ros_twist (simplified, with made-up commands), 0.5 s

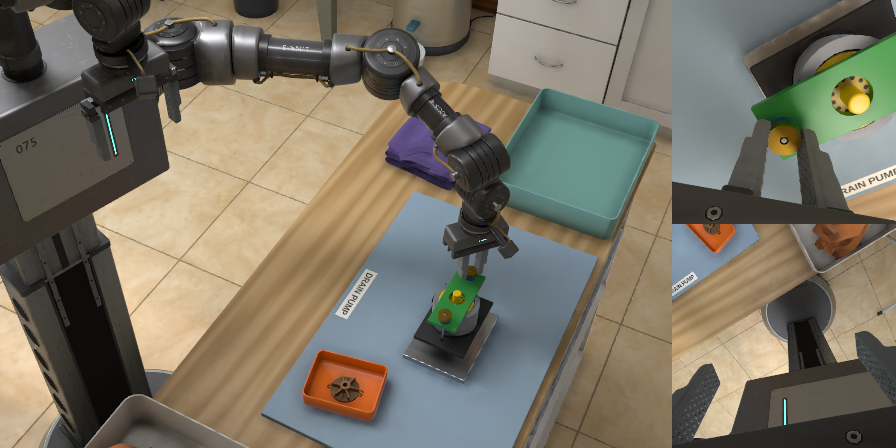R 314 37 1473, 0 0 -100, 0 -100 0, 110. L 572 529 1002, 0 0 -100, -39 -92 0, 23. Base. Camera 1213 -418 2281, -51 47 -72, 69 73 -1

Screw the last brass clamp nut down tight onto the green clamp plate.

right_twist: {linear: {x: 0.000, y: 0.000, z: 0.000}, angular: {x: 0.00, y: 0.00, z: 0.00}}
right_gripper: {position: 0.110}
left_twist: {linear: {x: 0.000, y: 0.000, z: 0.000}, angular: {x: -0.01, y: 0.00, z: -2.22}}
left_gripper: {position: 0.017}
cmd_vel: {linear: {x: 0.000, y: 0.000}, angular: {z: 0.000}}
